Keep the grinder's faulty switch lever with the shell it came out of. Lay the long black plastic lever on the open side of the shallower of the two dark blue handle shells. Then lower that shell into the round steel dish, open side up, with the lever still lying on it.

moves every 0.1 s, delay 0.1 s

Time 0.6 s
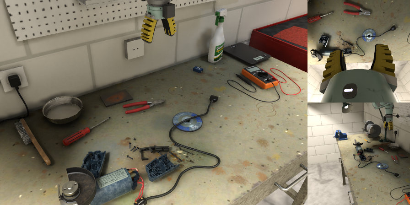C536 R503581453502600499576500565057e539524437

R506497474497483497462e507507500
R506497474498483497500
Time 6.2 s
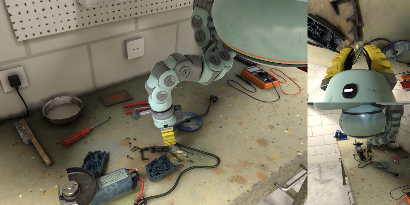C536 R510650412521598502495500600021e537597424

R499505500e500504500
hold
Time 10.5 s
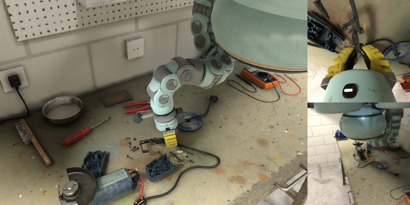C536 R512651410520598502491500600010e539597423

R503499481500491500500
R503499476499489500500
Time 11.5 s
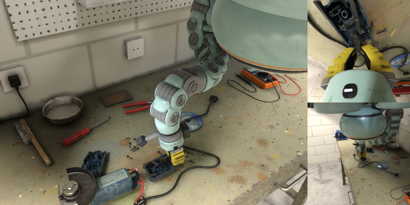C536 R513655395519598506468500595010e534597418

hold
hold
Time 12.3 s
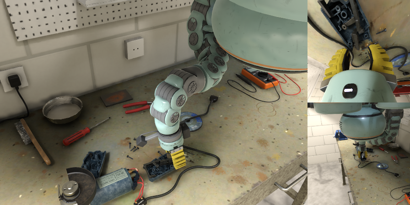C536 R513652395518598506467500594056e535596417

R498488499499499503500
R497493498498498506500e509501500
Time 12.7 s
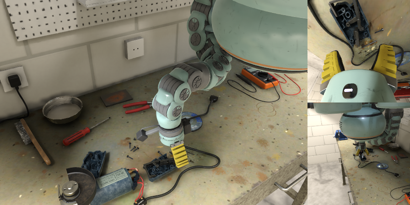C536 R512649394510599504464500593075e538596417

R493500496495495512500
R493501497495495512500
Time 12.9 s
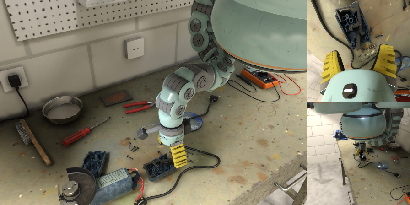C536 R510649393499600499459500591075e542597418

R492501496494495513500
R493501497494495512500
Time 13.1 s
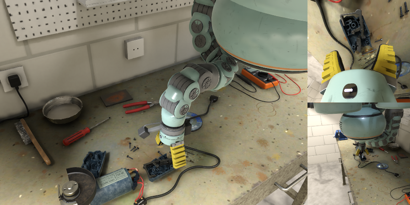C536 R508649393492600496457500590075e545598420

R493500496494495512500
R492500496493496512500
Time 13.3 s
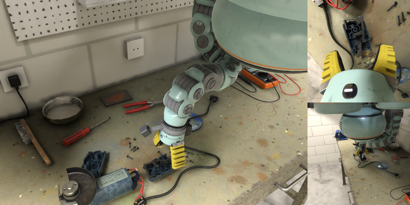C536 R506649392481598490453500588075e548599421

R493501497493496512500
R493501497493495511500
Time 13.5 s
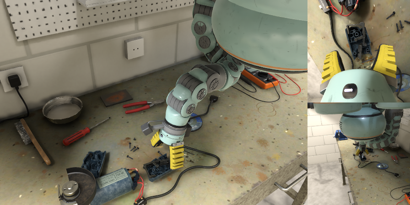C536 R505650392475596485451500587075e551600424

R494500497494495510500
R495500498495497507500
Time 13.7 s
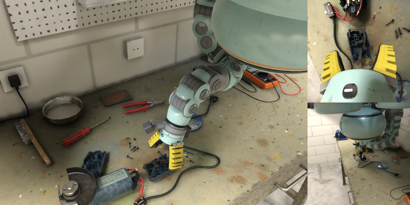C536 R504649391468593480447500585075e553601426

R497500498497498505500
hold
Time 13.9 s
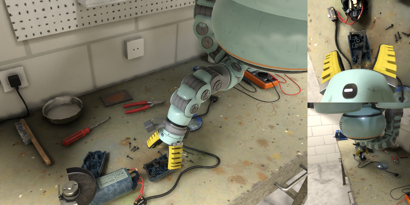C536 R503650390465591477446500584075e554602427

R500500500499500501500
hold
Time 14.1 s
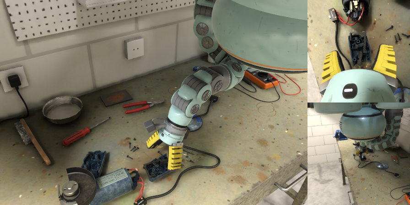C536 R503650390464591477446500584075e555602427

hold
R500504499
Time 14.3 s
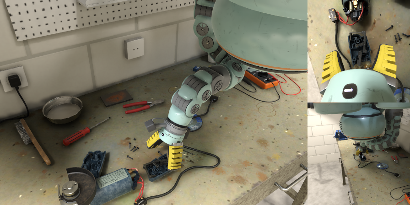C536 R503650390464590477446500584076e555602427

R500509500
R500513501
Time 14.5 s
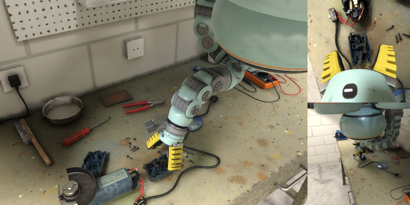C536 R503651390464590477446500584075e554603427

R500515502
R501516502
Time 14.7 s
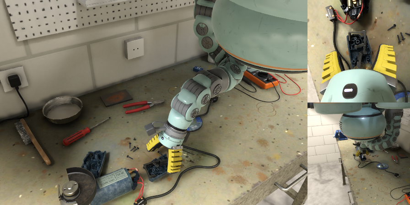C536 R503655391464590477446500584075e554604428

R501515501
R500513500
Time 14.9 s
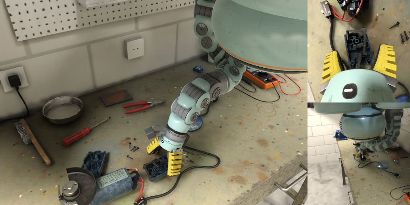C536 R503658391464590477446500584075e554606429

R500510500
R501506500
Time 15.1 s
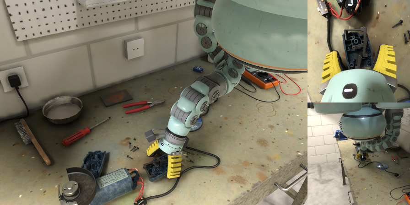C536 R503661391464590477446500584075e553607429

hold
hold
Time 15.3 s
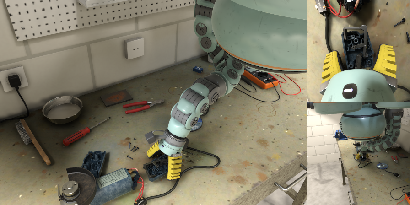C536 R503661391464590477446500584075e553608429

R500500500500500500475
R500500500
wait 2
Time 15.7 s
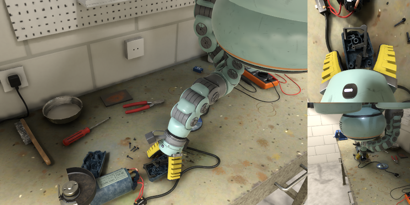C536 R503661391464591477446500584074e553608429

hold
hold
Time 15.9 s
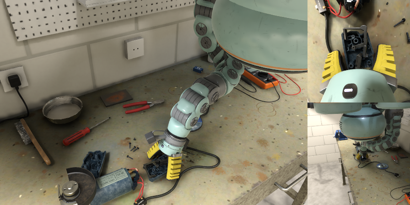C536 R503661391464591477446500584061e553608429

hold
hold
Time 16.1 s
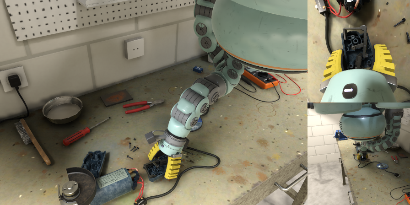C536 R503661391464591477446500584059e553608429

hold
hold
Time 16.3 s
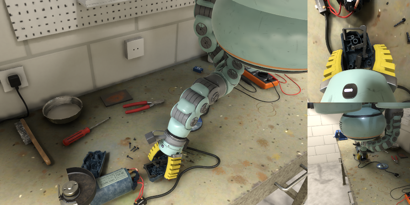C536 R503661391464591477446500584058e553608429

R500499500
R500496500
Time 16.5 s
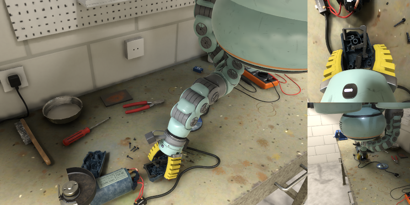C536 R503661391464591477446500584058e553607429

R500491500
R500485500
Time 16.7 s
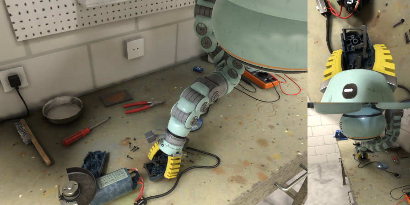C536 R503658391464590477446500584058e553607429

R499481501
R496480503
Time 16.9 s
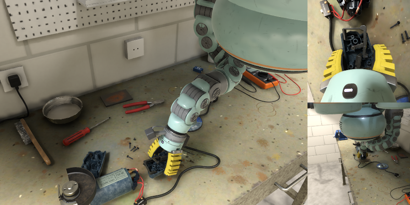C536 R503654391464590476446501584058e554604428

R493482505
R494487504
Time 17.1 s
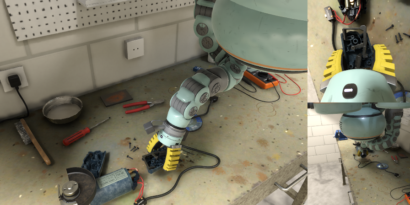C536 R501650393464591477446500584058e554603428

R494491503
hold
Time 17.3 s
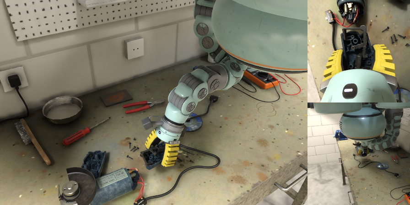C536 R500649393464590477446500584058e553602427

R499499500
hold
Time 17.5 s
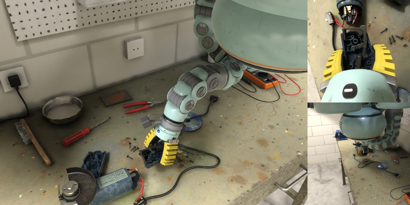C536 R500649393464590477446500584058e553602427

hold
R496499503500501500500
R490499508500502500500
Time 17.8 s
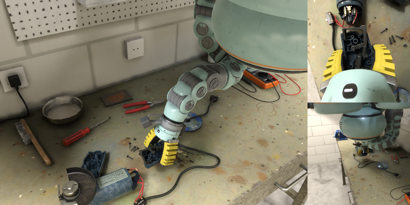C536 R499648394464590477446500584058e553602427

R482498513500503500500
R475498518500504500500
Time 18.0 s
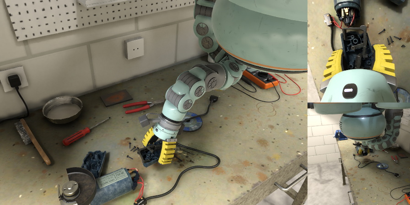C536 R497648395464590477447500585058e551602428

R467497524500505500500
R461496528500506500500
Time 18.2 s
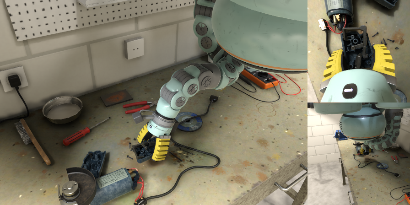C536 R489648402463591479451500587058e546603428

R458496530500507500500
R457496531500507500500
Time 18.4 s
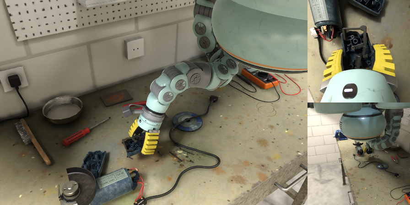C536 R480647408462591481456500590058e539604429

R457496531501507500500
R457497531501507500500
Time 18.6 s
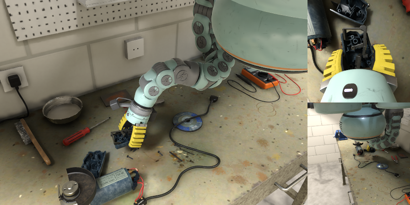C536 R473646414461591483459500591058e531605430

R457498532500507500500
R457498533500507500500
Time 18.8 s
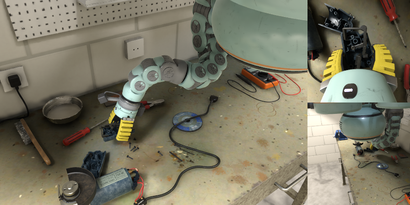C536 R462646422461591486466500594058e522605433

R457497532500507500500
R457498531500507500500
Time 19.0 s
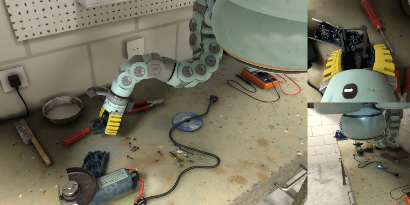C536 R454646428460591488469500595058e513605437

R457499532500507501500
R457499532500507501500
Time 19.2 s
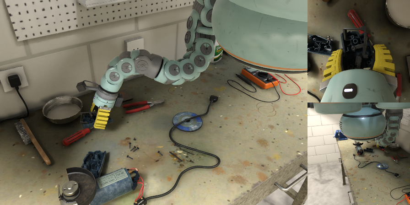C536 R445645435460591490475500597058e504604441

R458500531500507500500
R457499530500507501500
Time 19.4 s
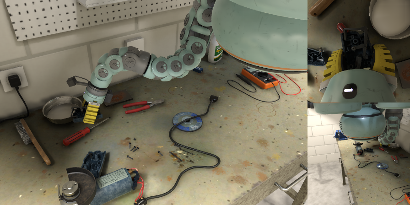C536 R436646442459591492480499598058e495603447

R457499530500507501500
R460500529499506501500
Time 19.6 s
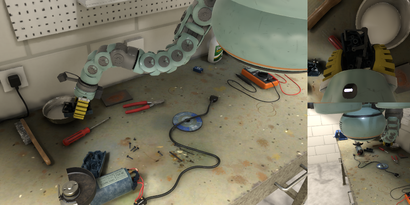C536 R427646449459591495485499599058e487600454

R466500525499505501500
R473501519500504500500
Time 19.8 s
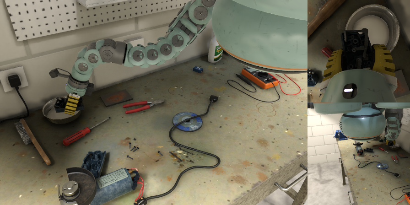C536 R418646456459591496490500599058e479597462

R481500512500503501500
R487498507499502501500
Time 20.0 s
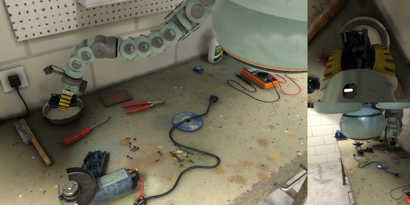C536 R413647460459591498493499600058e475593466

R494499502
hold
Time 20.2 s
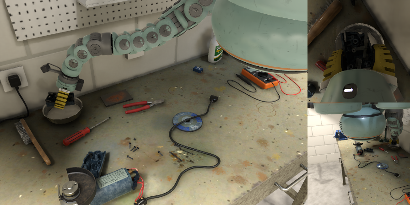C536 R411647462459591498494500600058e473591468

R500499498500500501500
hold
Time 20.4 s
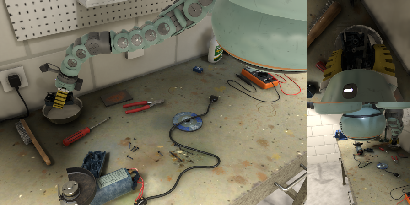C536 R411647462458591497494500600058e473591467

hold
hold
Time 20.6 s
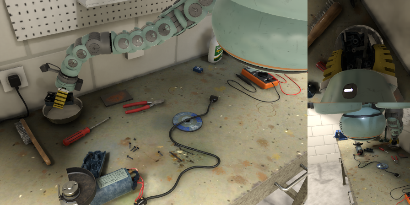C536 R411646462458591498494500600058e473592467

hold
R502505499
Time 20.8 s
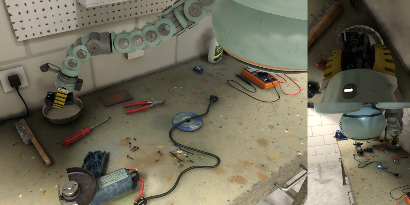C536 R411647462458591498494500600058e473592467

R503511498
R503517498
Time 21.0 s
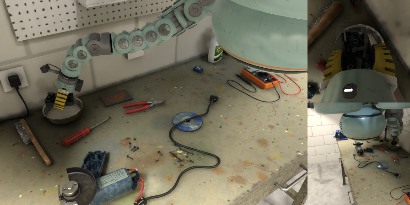C536 R411650461458591498494500600058e473593467

R502519498
R501517499
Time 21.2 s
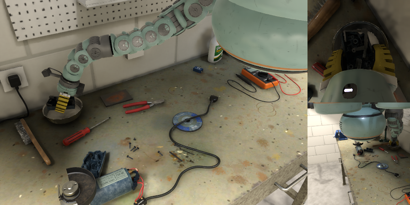C536 R412654461458591497494500600058e473593467

R500512500
R500509501
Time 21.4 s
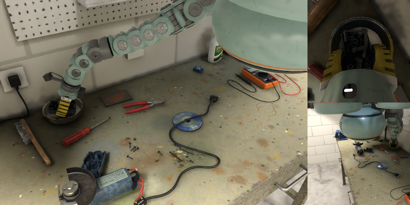C536 R412657461458591498494500600058e471592468

R501507499
R500503500
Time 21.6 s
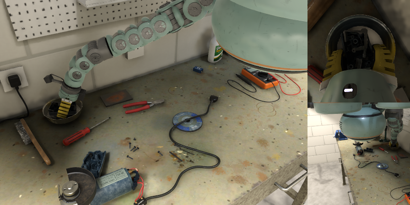C536 R412658461458591497494500600058e471592468

hold
hold
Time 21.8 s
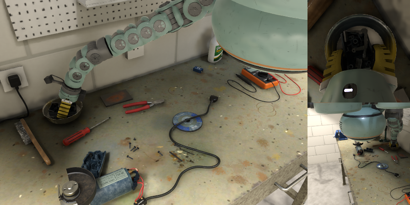C536 R412658461458591498494500600058e470592468

R500501500500500500510
R500501500500500500504
